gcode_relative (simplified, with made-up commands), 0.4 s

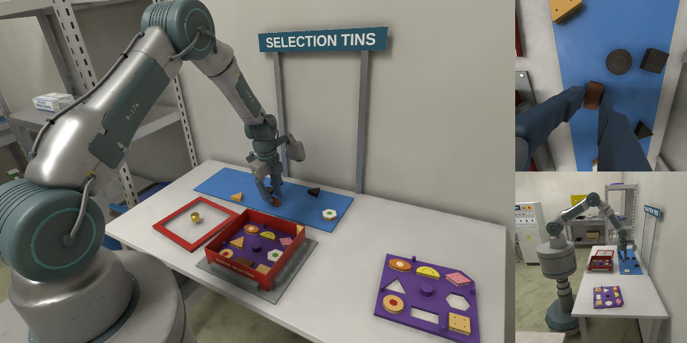R 644 -125 40, 11 -7 -99, 85 -51 13, 28. Base. Camera -177 -444 611, 80 37 -48, 36 -93 -11

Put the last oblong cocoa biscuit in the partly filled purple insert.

G91 G1 X0.9 Y0.0 Z-15.1
